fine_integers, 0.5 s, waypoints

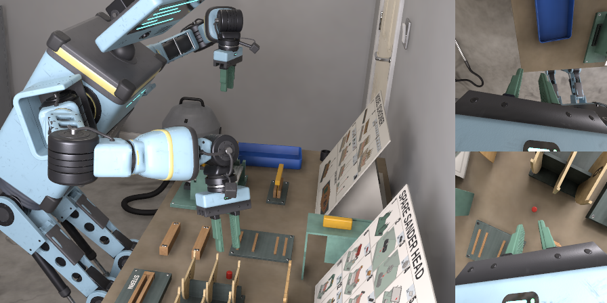R 523 -425 61, 19 -26 -95, -80 -60 0, 29. L 389 284 211, 0 0 -100, -30 -95 0, 32. Base. Camera 692 -1559 752, -14 91 -38, 98 17 4
52278,-42461,6105,26537,-13192,4320,2881,38869,28383,21053,-31040,4802,-49,3237,0,0,0

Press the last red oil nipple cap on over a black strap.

53035,-44667,4172,25429,-14459,4569,2881,38873,28400,21070,-31040,4800,-49,3237,2,-1,0
